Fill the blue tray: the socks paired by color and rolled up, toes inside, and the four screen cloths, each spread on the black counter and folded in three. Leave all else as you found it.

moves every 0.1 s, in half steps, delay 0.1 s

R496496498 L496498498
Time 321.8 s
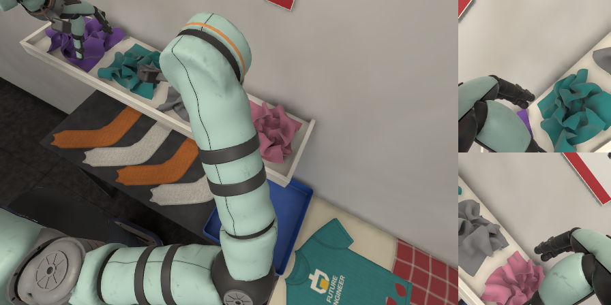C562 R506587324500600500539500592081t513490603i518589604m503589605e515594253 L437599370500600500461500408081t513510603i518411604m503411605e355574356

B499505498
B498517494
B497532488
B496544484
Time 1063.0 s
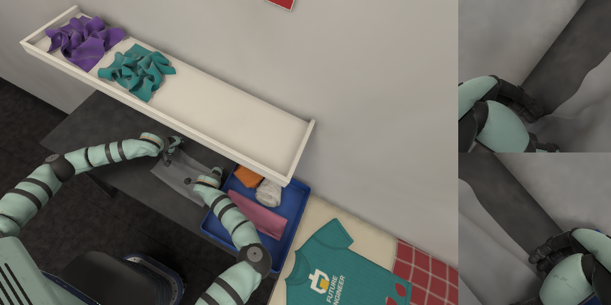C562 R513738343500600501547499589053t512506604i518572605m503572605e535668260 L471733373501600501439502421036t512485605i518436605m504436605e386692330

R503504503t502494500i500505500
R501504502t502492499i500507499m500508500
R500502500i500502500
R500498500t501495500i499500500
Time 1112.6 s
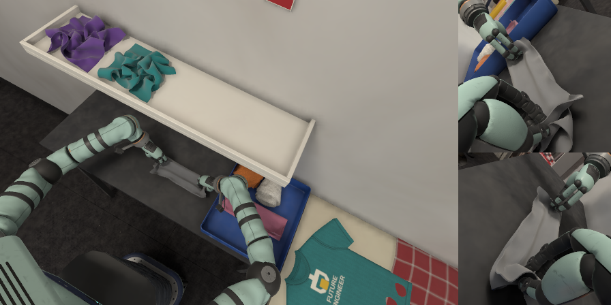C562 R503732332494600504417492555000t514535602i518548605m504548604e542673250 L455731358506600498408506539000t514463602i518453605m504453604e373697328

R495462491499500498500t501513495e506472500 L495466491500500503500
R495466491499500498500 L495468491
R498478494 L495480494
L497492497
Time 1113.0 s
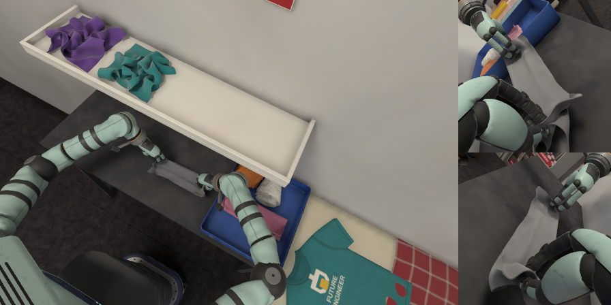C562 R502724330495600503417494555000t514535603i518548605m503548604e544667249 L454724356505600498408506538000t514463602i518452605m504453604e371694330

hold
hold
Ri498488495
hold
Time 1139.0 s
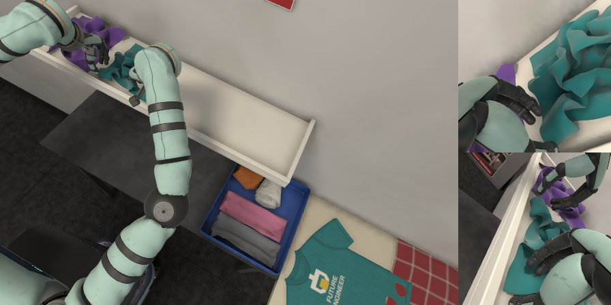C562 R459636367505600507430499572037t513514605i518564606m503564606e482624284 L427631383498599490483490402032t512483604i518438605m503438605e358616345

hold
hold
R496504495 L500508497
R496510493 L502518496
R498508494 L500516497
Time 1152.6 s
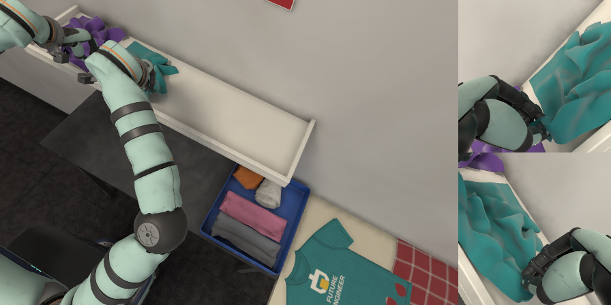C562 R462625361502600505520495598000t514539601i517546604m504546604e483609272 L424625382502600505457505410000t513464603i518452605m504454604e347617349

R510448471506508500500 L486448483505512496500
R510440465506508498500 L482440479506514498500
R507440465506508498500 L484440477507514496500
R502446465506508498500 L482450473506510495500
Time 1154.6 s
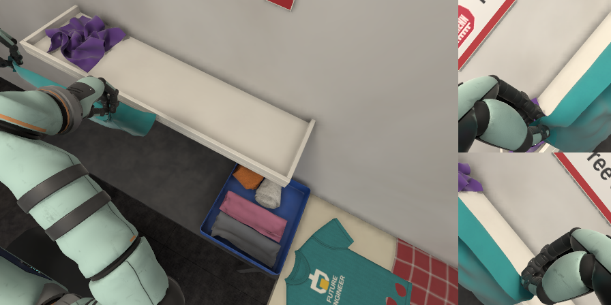C562 R454600322508598520533478592000t514540601i517546604m504546604e486595241 L404601348513598518443522421000t513464603i518452605m504454604e325603340

R501562502 L500562500
R500560497 L499560498
R498560494 L497560497
R499564498 L499564496
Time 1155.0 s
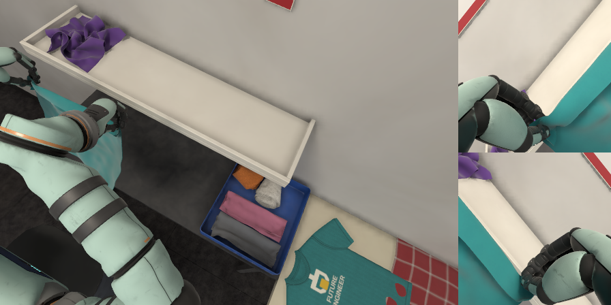C562 R454613323508598520533479592000t514540601i517546604m504546604e490599240 L404613349512598517443521421000t513464603i518452605m504454604e322608343

R500568503 L501568502
R501570504 L502570506e494540524
R504570505 L502570506
R504570505 L503570503
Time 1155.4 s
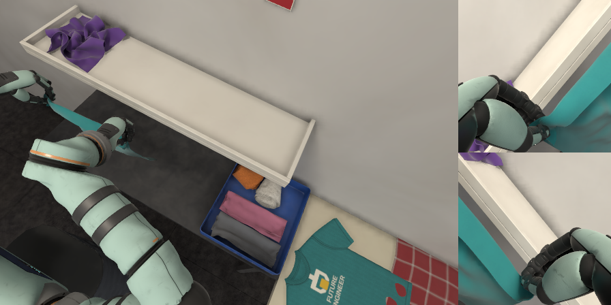C562 R455631324508598520533479592000t514540601i517546604m504546604e495605240 L405631350512598517443521421000t513464603i518452605m504454604e319617348

R503568503 L501568502
R501568502 L500568503
R500570503 L501568504
R504564507504500499500 L504564507503500497500
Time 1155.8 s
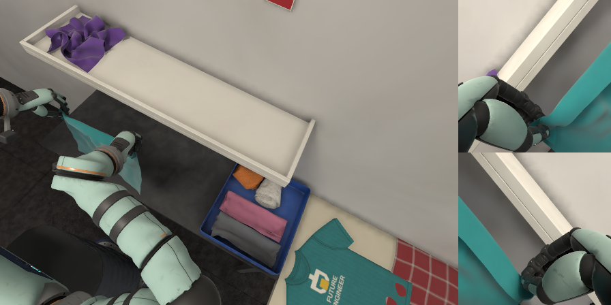C562 R455647325508598520533479592000t514540601i517546604m504546604e498610243 L405647351512598517443521421000t513464603i518452605m504454604e318624351

R506556510510500497500 L506558510508500494500
R506554510512500495500 L506554510510500494500
R506554510512500495500 L505552509510500494500
R506554510510500497500e510524518 L506552510509500492500
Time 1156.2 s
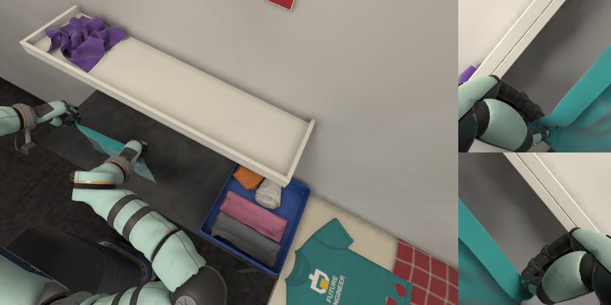C562 R457658328510596526532472590000t514540601i517546604m504546604e500614245 L407658354516596523444528422000t513464603i518452605m504454604e317630354

R506552510512500495500 L506552513511500491500
R512540521520500493500 L511542522517500489500
R516526531526500491500 L516526531523500484500
R518522534528500490500 L518522534524500482500
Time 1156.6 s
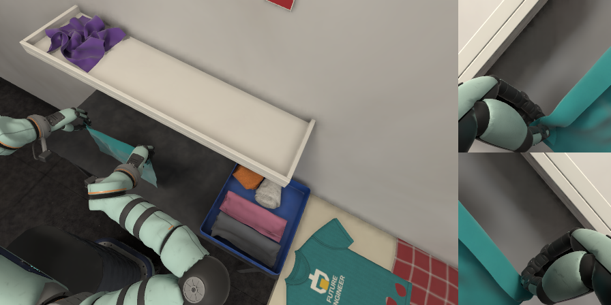C562 R460669334515590540531457585000t514540601i517546604m504546604e503622250 L410669360525590535448543426000t513464603i518452605m504454604e317643357

R518520534528500490500 L517522533524500482500
R518520534531500490500 L517520536526500481500
R518520534531498490500 L517520536526500481500
R518516534526498491500e505540522 L517516533523500484500
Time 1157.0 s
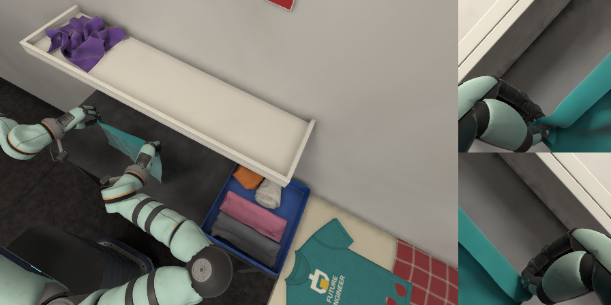C562 R464674343521578559526438574000t514540601i517546604m504546604e505632255 L414674369536578550454562436000t513464603i518452605m504454604e317654358

R518508534522500492500e501528523 L518508534520500486500
R517504533522500492500e500528518 L517504536520500486500e504516502
R518506534520500493500 L517504536520500486500e504530499
R518504534520500493500 L518502534518500487500
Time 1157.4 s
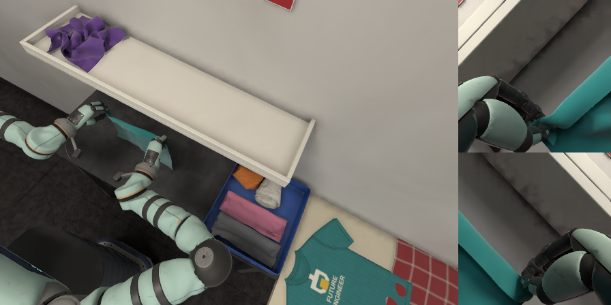C562 R468675350525568569523426564000t514540601i517546604m504546604e506637258 L418675376543568560461574445000t513463603i518452605m504454604e318658358

R517506530519500492500 L516506531517500489500
R510502518513500494500 L510502518511502491500
L502498506
hold
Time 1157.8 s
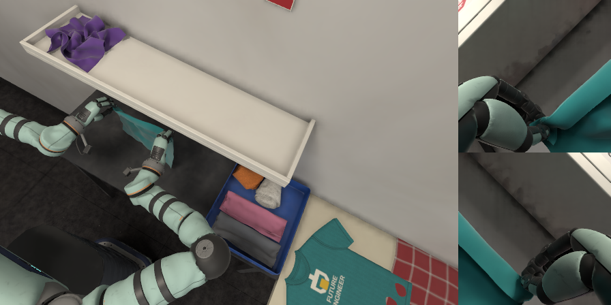C562 R472677356528559576519419555000t514539601i517546604m504546604e505642262 L422677382548559565466581452000t513463603i518452605m504454604e319664358

hold
hold
hold
hold
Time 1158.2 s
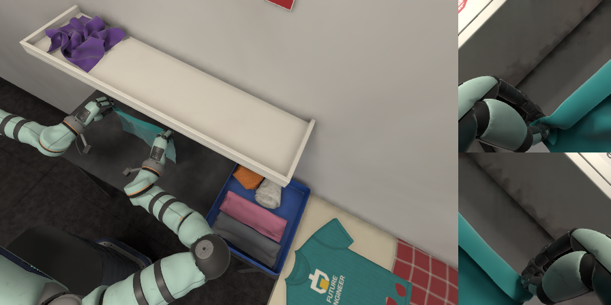C562 R471677356528559576519419555000t514539601i517546604m504546604e505642262 L421677382548559565466581452000t513463603i518452605m504454604e319664358

hold
hold
hold
hold
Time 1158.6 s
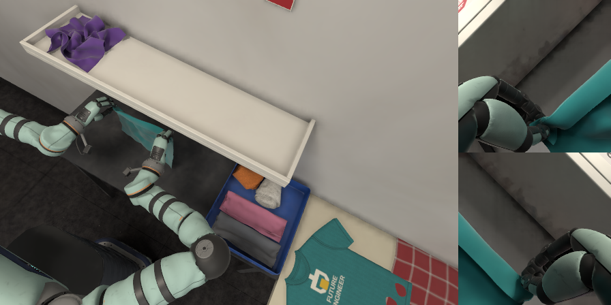C562 R471677356528559576519419555000t514539601i517546604m504546604e505642262 L421677382548559565466581452000t513463603i518452605m504454604e319664358

hold
hold
hold
hold
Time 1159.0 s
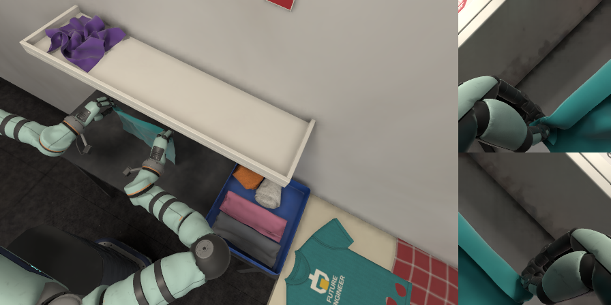C562 R471677356528559576519419555000t514539601i517546604m504546604e505642262 L421677382548559565466581452000t513463603i518452605m504454604e319664358

hold
hold
hold
hold
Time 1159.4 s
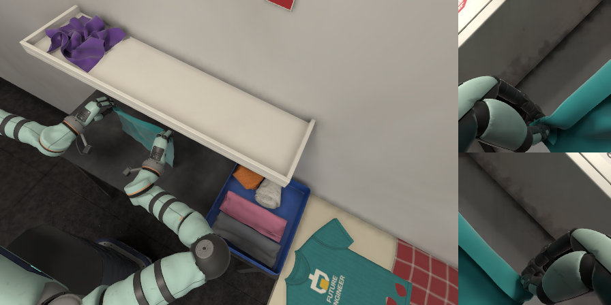C562 R471677356528559576519419555000t514539601i517546604m504546604e505642262 L421677382548559565466581452000t513463603i518452605m504454604e319664358

hold
hold
hold
hold
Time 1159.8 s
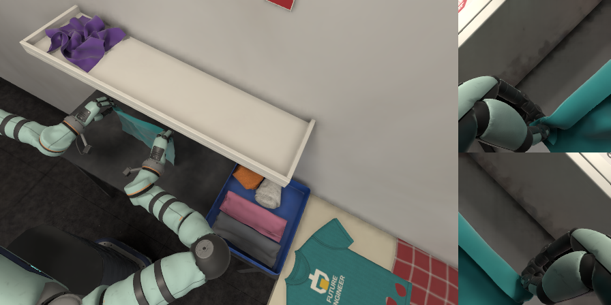C562 R471677356528559576519419555000t514539601i517546604m504546604e505642262 L421677382548559565466581452000t513463603i518452605m504454604e319664358

hold
hold
hold
hold
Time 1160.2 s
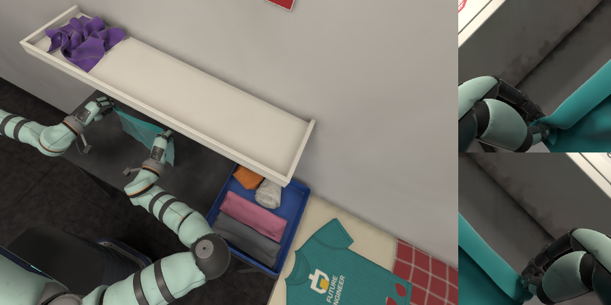C562 R471677356528559576519419555000t514539601i517546604m504546604e505642262 L421677382548559565466581452000t513463603i518452605m504454604e319664358

hold
hold
hold
hold
hold
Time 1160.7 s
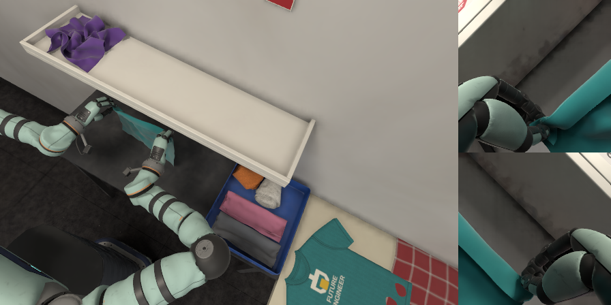C562 R471677356528559576519419555000t514539601i517546604m504546604e505642262 L421677382548559565466581452000t513463603i518452605m504454604e319664358

R516498528507500496500 L515498527507500496500
R530500558515500496500e489516530 L531500555514500491500e527508504
R535502570516500494500e486520536 L538504567514500488500e535510504
R535500567516500494500e483522535 L535502567514500488500e537512503
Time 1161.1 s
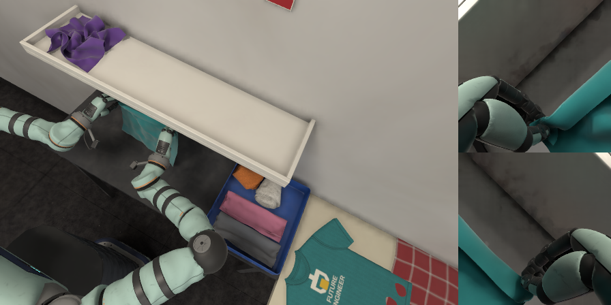C562 R476677365529553580518415550000t514539602i517546604m504546604e504644265 L426677390550552569469585457000t513463603i518452605m504454604e322665358

R528500552512500495500e483516533 L527500553
R521498540 L521498540503500497500
R518498534 L518498534
R518498534 L518500534
